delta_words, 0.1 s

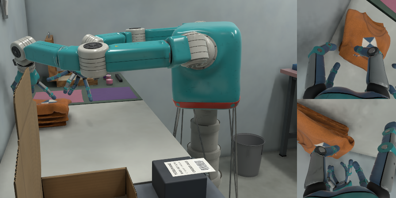R -320 341 1254, -45 84 -32, -1 -36 -93, 50, tips 0 -32 123, 96 0 108, 0 32 123, -92 0 112. L -458 346 1205, -16 91 39, 6 -38 92, 53, tips 0 33 123, 40 0 123, 0 -33 123, -96 0 108. Base. Camera 484, 0 28 96, 100 0 0

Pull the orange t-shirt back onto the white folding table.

R left 7 down 6 near 9 tipnear 2 cw 1 tipleft 1 close 1t500500500i500500500m500500500r496500496 L left 2 down 6 away 3 tipnear 1 open 1t500500500i501500500m500500500r501500500 B500500500
